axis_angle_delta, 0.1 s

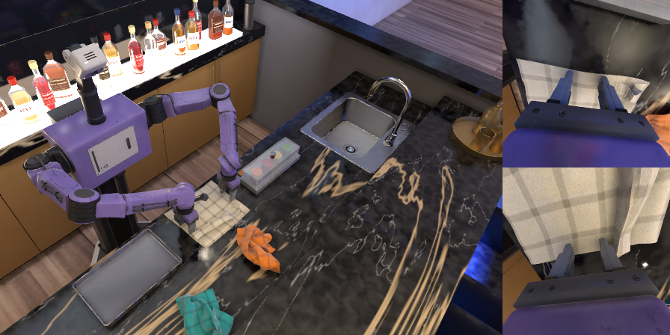R 473 48 19, 0 0 -100, 100 -1 0, 48. L 478 284 20, 0 0 -100, 100 0 0, 48. Base. Camera 1121 -455 1261, -40 55 -73, 75 65 8

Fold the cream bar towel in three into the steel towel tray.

right position: 0.0 0.0 -0.5
left position: 0.0 0.0 -0.5
base: 0.0 0.0 0.0
